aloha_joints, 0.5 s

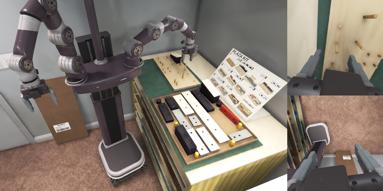R joints 44 1 1 132 0 46 -44, 247 -369 351, 0 0 -100, 0 -100 0, 94. L joints 99 68 4 56 0 52 -111, -20 726 134, 1 -1 -100, -22 -98 1, 67. Torso joints 944. Base. Camera 989 -221 919, -67 34 -66, 47 88 -2
[1.720, 1.186, 0.068, 0.982, 0.007, 0.913, -1.941, 0.72, 0.768, 0.019, 0.022, 2.303, 0.000, 0.799, -0.768, 1.00, 0.944, 0.000, 0.000, 0.000]

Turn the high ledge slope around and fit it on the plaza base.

[1.564, 1.074, 0.132, 1.115, 0.004, 0.818, -1.758, 0.72, 0.768, 0.019, 0.022, 2.303, 0.000, 0.798, -0.769, 1.00, 0.944, 0.000, 0.000, 0.000]
